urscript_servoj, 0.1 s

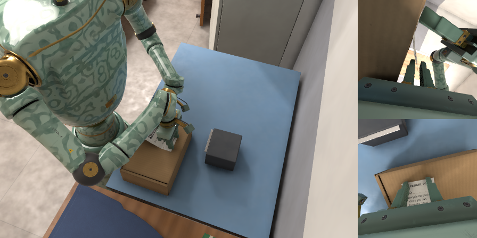R joints 63 11 -80 100 90 -117 110, 408 15 98, 13 3 -99, 21 -98 0, 40. L joints -5 28 -28 109 129 -54 15, 313 27 115, 19 -98 1, 14 4 99, 12. Torso joints 349. Base. Camera 726 -453 1063, -30 48 -83, 84 54 0
servoj([1.1007, 0.1935, -1.3937, 1.7397, 1.5711, -2.0434, 1.9145]) # right
rq_move(163) # right
servoj([-0.0879, 0.4963, -0.4886, 1.9001, 2.2491, -0.9368, 0.2555]) # left
rq_move(227) # left
set_torso([0.349])
set_base([0.000, 0.000, 0.0000])

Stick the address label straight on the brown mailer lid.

servoj([1.0973, 0.1919, -1.3953, 1.7344, 1.5646, -2.0408, 1.9112]) # right
servoj([-0.0870, 0.5012, -0.4864, 1.9044, 2.2506, -0.9358, 0.2598]) # left
set_base([0.000, 0.000, -0.0001])
